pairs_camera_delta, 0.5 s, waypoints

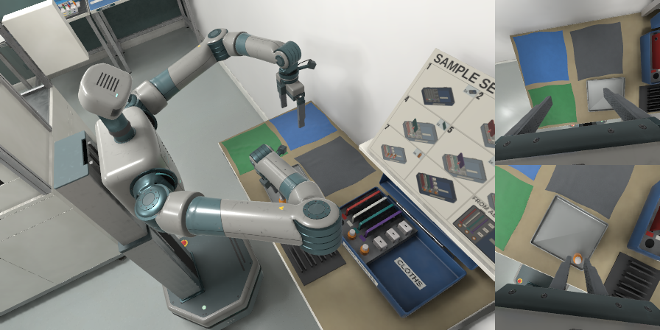R 128 107 1151, 30 50 81, 65 52 -56, 32. L 177 -202 1176, 18 62 77, 40 67 -63, 128. Base. Camera 1078, -18 -62 -77

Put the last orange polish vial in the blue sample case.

R: position x=+8 y=+21 z=+26 | L: position x=+0 y=+0 z=+0 rotation rx=+0.1 ry=+0.0 rz=+0.0 | base forward=+0 left=+0 turn_left=+0.0
